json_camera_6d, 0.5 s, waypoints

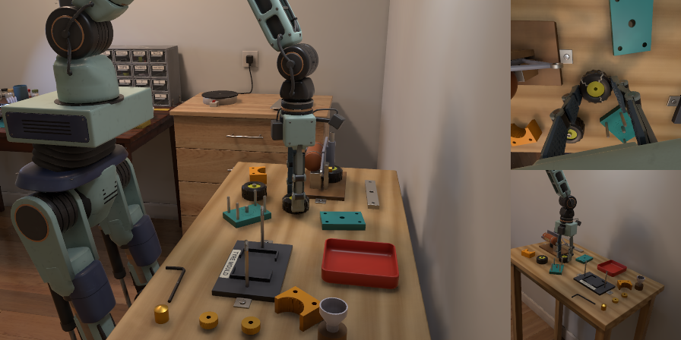R 85 54 1004, 1 94 34, 8 34 -94, 55. Base. Camera 430, -1 -94 -34
{"arm": {"position": [0.085, 0.054, 1.004], "rotation": [0.997, -0.037, 0.068, 0.077, 0.342, -0.936], "gripper": 0.055}, "base": [0.000, 0.000, 0.000]}

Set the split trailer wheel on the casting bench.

{"arm": {"position": [0.085, 0.056, 1.005], "rotation": [0.997, -0.038, 0.071, 0.079, 0.342, -0.936], "gripper": 0.069}, "base": [0.000, 0.000, 0.000]}
